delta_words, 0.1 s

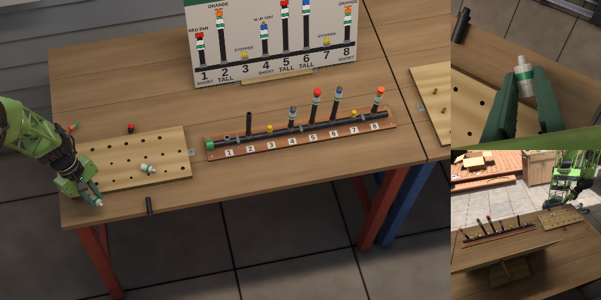R -388 1682 798, 37 89 -27, -66 4 -75, 20. Base. Camera 1736, -1 87 50, 100 1 0

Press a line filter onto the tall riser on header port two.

R right 44 up 18 away 25 tipaway 9 cw 7 tipleft 2 close 20 B500500500
